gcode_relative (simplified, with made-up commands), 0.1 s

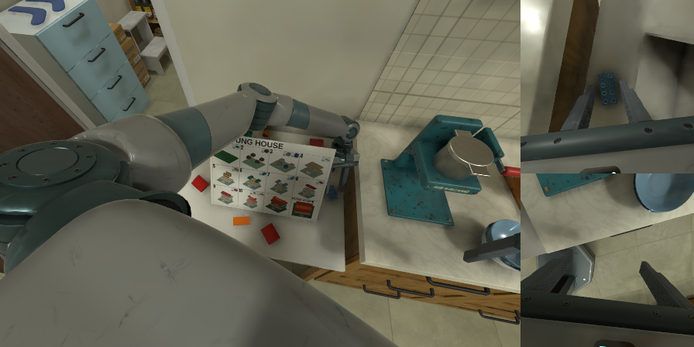R 443 -360 310, 0 0 -100, 0 -100 0, 128. L 603 16 40, -30 -26 -92, -66 75 0, 47. Base. Head 34 58. Camera 113 37 800, 43 30 -85, 56 -83 0

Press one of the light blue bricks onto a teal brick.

T2 G91 G1 X0.1 Y0.2 Z-3.4
